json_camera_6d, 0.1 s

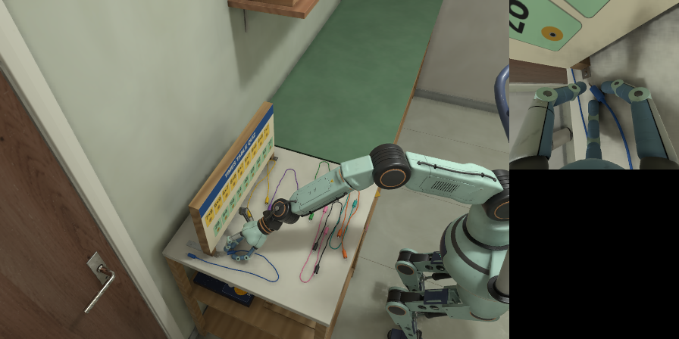R -78 280 1353, -71 58 40, 68 40 62, 27, tips 0 -22 147, 19 10 146, -19 10 146. Base. Camera 1198, -6 -68 -73
{"arm": {"position": [-0.078, 0.280, 1.353], "rotation": [-0.200, -0.713, 0.672, 0.676, 0.396, 0.622], "gripper": 0.027, "thumb": [0.000, -0.022, 0.147], "index": [0.019, 0.010, 0.146], "middle": [-0.019, 0.010, 0.146]}, "base": [0.000, 0.000, 0.000]}

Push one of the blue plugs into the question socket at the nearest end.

{"arm": {"position": [-0.078, 0.280, 1.353], "rotation": [-0.200, -0.713, 0.672, 0.677, 0.396, 0.621], "gripper": 0.028, "thumb": [0.000, -0.022, 0.147], "index": [0.019, 0.011, 0.147], "middle": [-0.019, 0.011, 0.147]}, "base": [0.000, 0.000, 0.000]}
